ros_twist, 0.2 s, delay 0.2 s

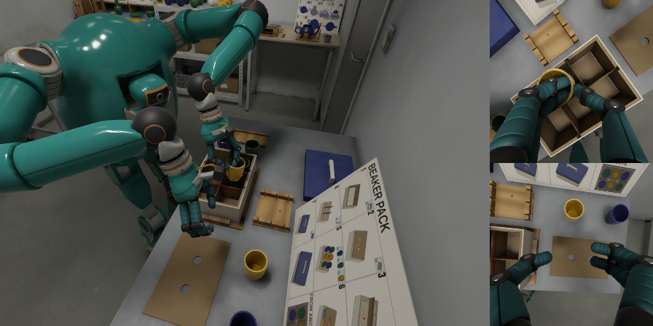R 560 -217 185, 37 9 -93, 47 -88 10, 53, tips 0 -36 133, 12 35 134, -12 35 134. L 461 -16 145, 38 -3 -92, -31 -95 -10, 2, tips 0 10 145, 12 -10 147, -12 -10 147. Base. Camera 792 -452 645, -39 63 -67, 83 55 3

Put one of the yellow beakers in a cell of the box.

right_twist: {linear: {x: 0.000, y: 0.000, z: 0.000}, angular: {x: 0.00, y: 0.00, z: 0.00}}
right_gripper: {position: 0.053}
right_thumb: {thumb_x: 0.000, thumb_y: 0.000, thumb_z: 0.000}
right_index: {index_x: 0.000, index_y: 0.000, index_z: 0.000}
right_middle: {middle_x: 0.000, middle_y: 0.000, middle_z: 0.000}
left_twist: {linear: {x: 0.002, y: -0.001, z: -0.121}, angular: {x: 0.00, y: 0.00, z: 0.00}}
left_gripper: {position: 0.000}
left_thumb: {thumb_x: 0.000, thumb_y: 0.000, thumb_z: 0.000}
left_index: {index_x: 0.000, index_y: 0.000, index_z: 0.000}
left_middle: {middle_x: 0.000, middle_y: 0.000, middle_z: 0.000}
cmd_vel: {linear: {x: 0.000, y: 0.000}, angular: {z: 0.00}}
